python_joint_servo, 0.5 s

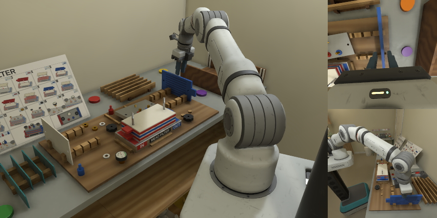R joints 61 68 42 6 64 -40, 447 -667 157, 13 -5 -99, -40 -92 0, 29. Torso joints 589. Base. Camera 55 580 703, 31 -81 -50, -93 -36 1
arm.servo_j([1.071, 1.195, 0.727, 0.100, 1.113, -0.703])
arm.gripper.move(0.029)
torso.move(0.589)
base.move(0.000, 0.000, 0.000)

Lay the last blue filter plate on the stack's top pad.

arm.servo_j([1.067, 1.206, 0.735, 0.089, 1.090, -0.690])
arm.gripper.move(0.026)
